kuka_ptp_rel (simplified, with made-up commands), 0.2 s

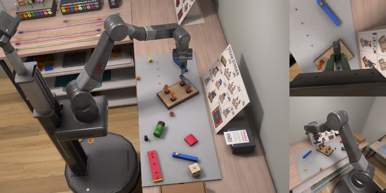R joints -23 49 60 0 71 122, 654 178 171, 0 0 -100, 99 -15 0, 19. Torso joints 477. Base. Camera 524 -1143 1548, -6 63 -77, 99 -5 -12

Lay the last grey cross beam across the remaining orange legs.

PTP_REL {A1 2.08, A2 -4.31, A3 8.72, A4 0.27, A5 -4.23, A6 -14.00}
GRIP(0.0)
